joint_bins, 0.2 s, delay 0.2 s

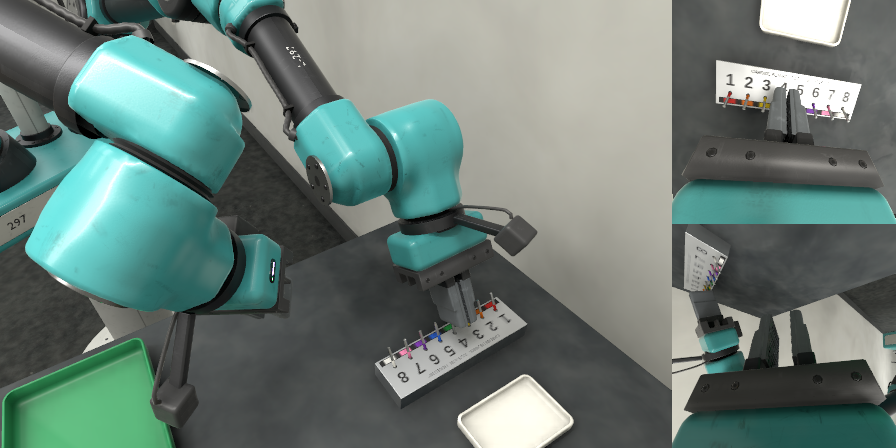R joints -4 53 65 14 62 62, 758 -152 133, -1 53 -85, -90 -37 -22, 17. L joints -17 74 47 -21 36 0, 900 -15 59, 45 -23 -87, -45 -89 0, 2. Camera 995 -351 467, -46 62 -64, 83 56 -6

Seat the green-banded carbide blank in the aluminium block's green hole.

128 128 128 128 128 128 46 128 130 124 129 129 127 0
